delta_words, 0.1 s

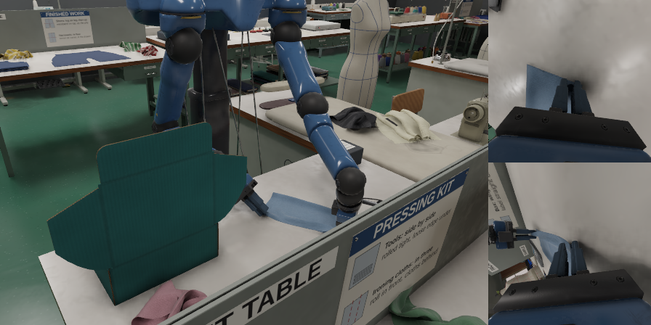R 79 701 1014, 72 62 -33, -57 79 23, 12. L 336 702 919, 17 94 29, -40 33 -85, 13. Base. Camera 724, 1 46 89, 100 -3 0

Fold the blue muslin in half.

R left 6 up 3 away 3 tipaway 0 open 5 L left 2 up 1 near 4 tipnear 2 open 1 B500500500
